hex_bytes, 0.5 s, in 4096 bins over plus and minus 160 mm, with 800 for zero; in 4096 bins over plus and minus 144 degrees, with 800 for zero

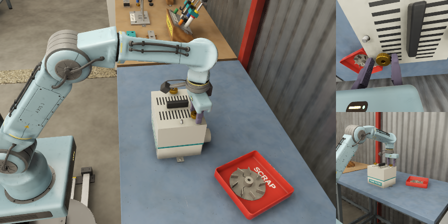R 98 551 609, -1 100 1, -24 -1 97, 41. Base. Camera 715, 2 68 73, 100 -3 0

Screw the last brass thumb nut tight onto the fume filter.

8007C78088008007FD6CC800800800
